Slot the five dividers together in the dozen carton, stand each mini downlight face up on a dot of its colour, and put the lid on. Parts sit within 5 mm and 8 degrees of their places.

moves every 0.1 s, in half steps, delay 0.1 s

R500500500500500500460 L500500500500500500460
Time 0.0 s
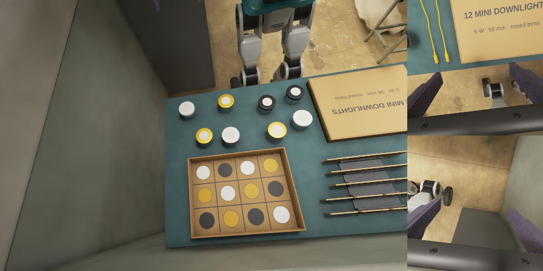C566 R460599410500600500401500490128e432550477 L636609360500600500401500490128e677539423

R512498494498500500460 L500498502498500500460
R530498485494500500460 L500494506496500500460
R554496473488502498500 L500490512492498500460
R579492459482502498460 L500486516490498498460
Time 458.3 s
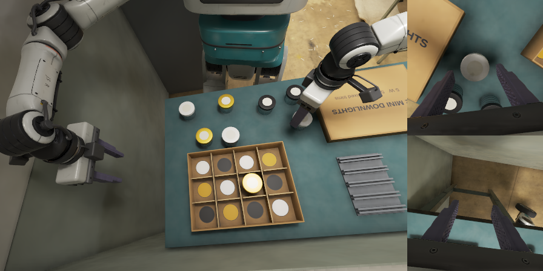C566 R416625279500600500491500600063e398566351 L555641320500600500429500429080e626550327

hold
L504486494
L510468490
L516446484
L522428478
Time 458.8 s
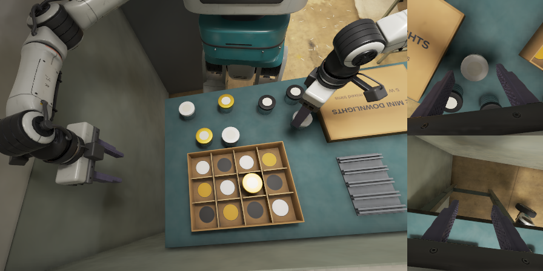C566 R416625279500600500491500600063e398566351 L556637319500600500429500429080e627550329

L528414474
L530406471e521484534
L528412474e512482526
L524426476e506482518
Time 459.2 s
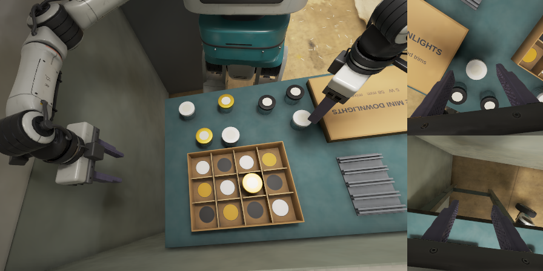C566 R416625279500600500491500600063e398566352 L561619313500600500429500429080e633547337

L516446482e504488510
L512464488
L506482494
L502494498
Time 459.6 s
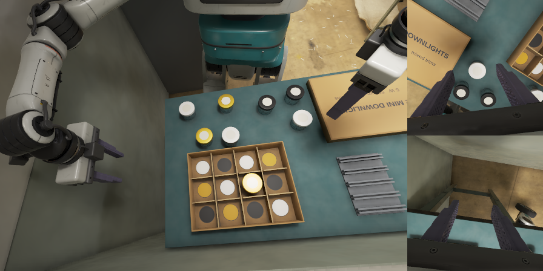C566 R416625279500600500491500600063e398566352 L565606310500600500429500429080e634545340

hold
L500500500500498500500
hold
hold
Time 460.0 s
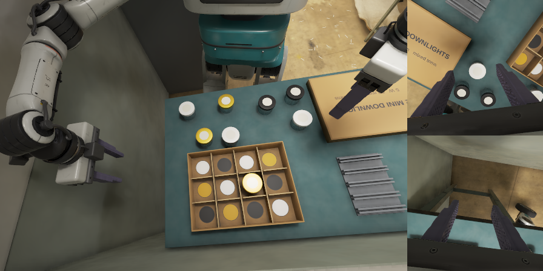C566 R416625279500600500491500600063e398566352 L566606309500600500430500429080e634545340

L494516506
L488534512
L480554520
L472570526
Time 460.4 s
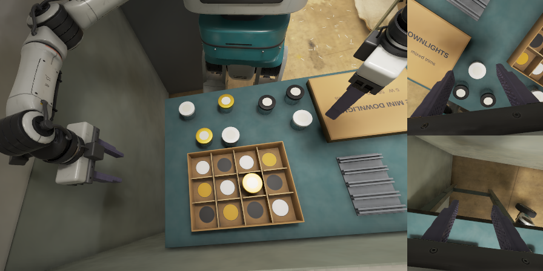C566 R416625279500600500491500600063e398566352 L564609311500600500430500429080e634546339

L469584531e484506474
L467592533e477508466
L472586526e479512466
L480574520e481514470
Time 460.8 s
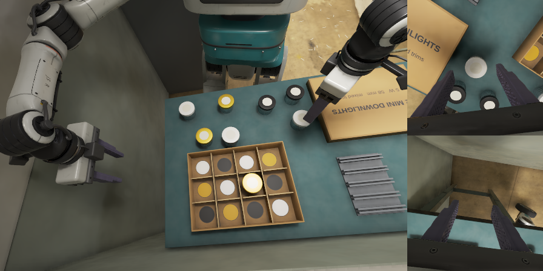C566 R416625279500600500491500600063e398566351 L558627317501600500430500429080e630547333

L488556512e486514478
L494538506e492514486
L500520500e498506496
L500506498
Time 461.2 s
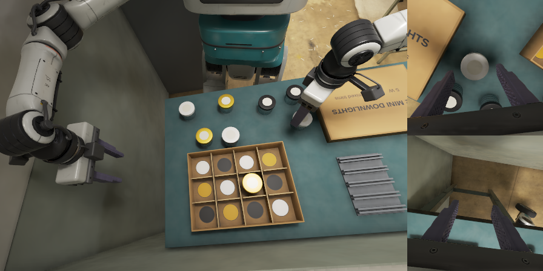C566 R416625279500600500491500600063e398566351 L555640320500600500430500429080e626550327

hold
hold
L506484496
L510466490
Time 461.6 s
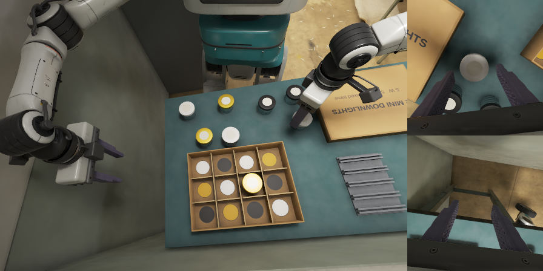C566 R416625279500600500491500600063e398566351 L555641320500600500430500429080e626550327

L516446484
L522430480
L528414474
L530406471
